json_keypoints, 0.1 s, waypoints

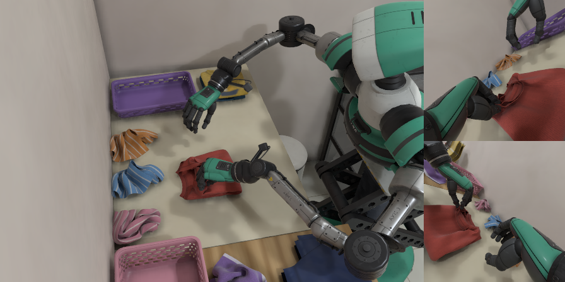R 580 -205 864, 27 20 -94, 75 57 34, 35, tips 15 22 124, 21 72 125, 4 72 125, -12 72 121, -28 74 110. L 594 -11 817, 34 -21 -92, -77 50 -40, 0, tips 15 -38 125, 20 -51 126, 4 -48 126, -13 -47 122, -27 -49 109. Base. Camera 734 790 1772, -14 -71 -69, -98 19 0
{"right": {"points": [547.8, -229.4, 976.9, 559.5, -220.8, 854.7, 600.6, -189.8, 873.0], "thumb": [15.1, 22.0, 124.2], "index": [21.0, 71.8, 125.3], "middle": [4.1, 71.6, 125.1], "ring": [-12.5, 72.4, 121.4], "little": [-28.0, 74.1, 109.6]}, "left": {"points": [553.1, 14.0, 927.4, 586.2, -5.8, 813.3, 601.6, -15.9, 821.3], "thumb": [15.0, -38.2, 125.3], "index": [20.4, -51.2, 125.9], "middle": [4.0, -48.2, 126.2], "ring": [-12.7, -47.1, 122.0], "little": [-27.1, -49.0, 109.5]}, "base": [0.0, 0.0, 0.000]}

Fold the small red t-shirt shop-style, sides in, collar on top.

{"right": {"points": [547.8, -229.2, 976.9, 559.7, -220.3, 854.9, 600.3, -190.3, 872.8], "thumb": [15.2, 22.1, 124.2], "index": [20.9, 71.1, 125.3], "middle": [4.0, 71.5, 125.2], "ring": [-12.5, 72.8, 121.5], "little": [-27.9, 74.0, 109.6]}, "left": {"points": [563.1, 9.0, 939.0, 589.0, -4.8, 822.2, 606.0, -14.6, 828.9], "thumb": [17.3, -58.9, 117.6], "index": [19.6, -40.0, 122.0], "middle": [4.6, -42.1, 123.1], "ring": [-12.7, -47.7, 122.0], "little": [-27.0, -49.7, 108.7]}, "base": [0.3, 0.0, 0.000]}
